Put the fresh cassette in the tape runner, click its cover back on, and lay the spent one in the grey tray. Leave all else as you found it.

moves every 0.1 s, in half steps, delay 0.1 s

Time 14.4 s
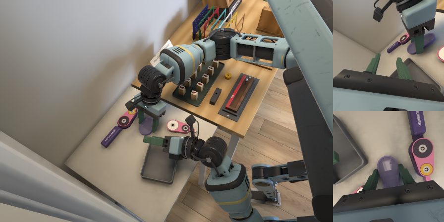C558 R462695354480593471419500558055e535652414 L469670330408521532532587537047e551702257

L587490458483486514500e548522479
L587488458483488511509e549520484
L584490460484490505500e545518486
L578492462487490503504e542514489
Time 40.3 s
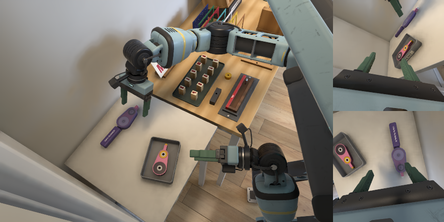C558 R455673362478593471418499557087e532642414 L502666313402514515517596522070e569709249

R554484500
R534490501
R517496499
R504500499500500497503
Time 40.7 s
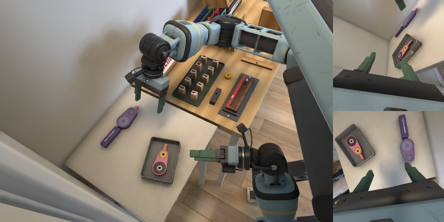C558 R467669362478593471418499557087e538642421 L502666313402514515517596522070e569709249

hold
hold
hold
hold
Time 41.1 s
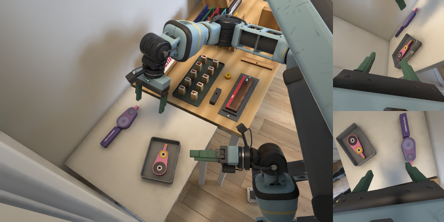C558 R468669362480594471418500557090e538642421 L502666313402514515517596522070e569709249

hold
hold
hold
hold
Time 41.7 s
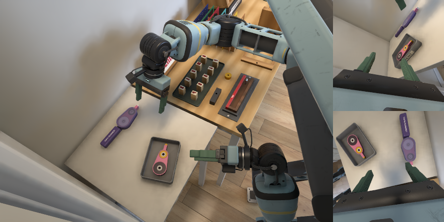C558 R468669362480594471418500557090e538642421 L502666313402514515517596522070e569709249

done
